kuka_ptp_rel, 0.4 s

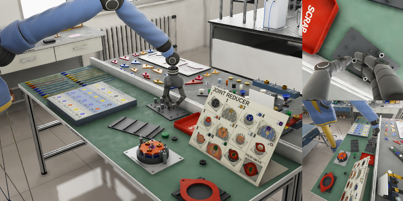R joints -38 121 -16 82 -34 30 20, 573 -919 62, 0 -1 -100, 9 100 -1, 5, tips 0 -15 176, 15 14 177, -15 13 177. Torso joints 692. Base. Camera -1157 -1422 905, 85 32 -41, 32 -94 -6

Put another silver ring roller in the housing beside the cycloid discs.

PTP_REL {A1 9.68, A2 3.18, A3 -9.87, A4 3.88, A5 1.34, A6 3.09, A7 -8.46}
GRIP(3.8)
